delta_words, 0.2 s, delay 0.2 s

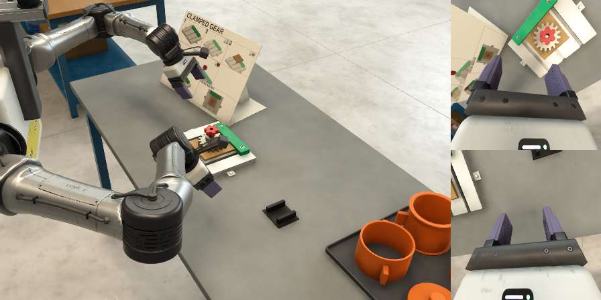R -42 795 903, 48 85 24, 44 0 -90, 58. L -100 717 1267, 47 88 5, -40 26 -88, 80. Base. Camera 936, 0 61 79, 100 0 0

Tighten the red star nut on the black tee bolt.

done
